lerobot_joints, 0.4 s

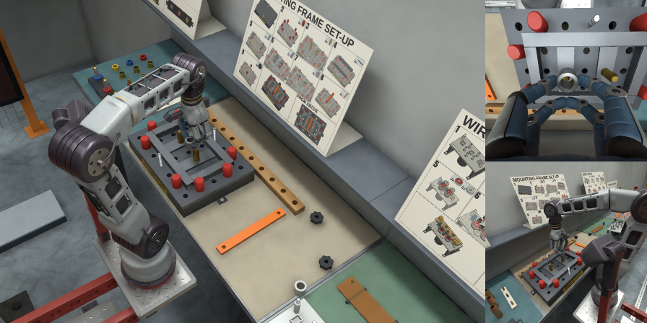R joints -21 -18 116 -1 82 -69, 583 98 148, 0 -2 -100, 0 100 -2, 25, tips 19 -18 146, 18 23 147, -18 5 140, -18 -5 140. Torso joints 178. Base. Camera 86 -825 1161, 40 55 -73, 81 -59 0
{"j1.pos": -21.3, "j2.pos": -18.3, "j3.pos": 116.1, "j4.pos": -1.0, "j5.pos": 82.4, "j6.pos": -68.7, "grip.pos": 20, "thumb_x.pos": 18.9, "thumb_y.pos": -17.9, "thumb_z.pos": 146.0, "index_x.pos": 18.4, "index_y.pos": 23.2, "index_z.pos": 146.5, "middle_x.pos": -18.4, "middle_y.pos": 5.4, "middle_z.pos": 140.4, "ring_x.pos": -18.4, "ring_y.pos": -5.0, "ring_z.pos": 140.4, "t1.pos": 178.0, "forward.pos": 0.0, "left.pos": 0.0, "turn_left.pos": 0.0}

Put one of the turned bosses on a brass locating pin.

{"j1.pos": -33.9, "j2.pos": -11.4, "j3.pos": 109.8, "j4.pos": -0.3, "j5.pos": 81.7, "j6.pos": -56.1, "grip.pos": 8, "thumb_x.pos": 17.9, "thumb_y.pos": 6.1, "thumb_z.pos": 135.0, "index_x.pos": 18.4, "index_y.pos": -14.9, "index_z.pos": 127.6, "middle_x.pos": -18.4, "middle_y.pos": -10.0, "middle_z.pos": 131.4, "ring_x.pos": -18.4, "ring_y.pos": 11.2, "ring_z.pos": 131.5, "t1.pos": 178.0, "forward.pos": 0.0, "left.pos": 0.0, "turn_left.pos": 0.0}
